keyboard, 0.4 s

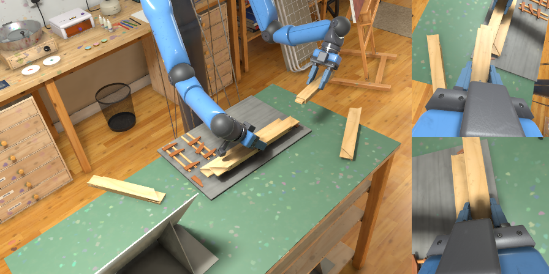R 78 963 1060, 52 75 41, 62 0 -78, 45. L 315 863 1245, -44 74 -50, -75 0 66, 39. Base. Camera 1028, -7 65 75, 99 11 0

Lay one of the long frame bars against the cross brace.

R> a5 r1 w100 x10 L> x10
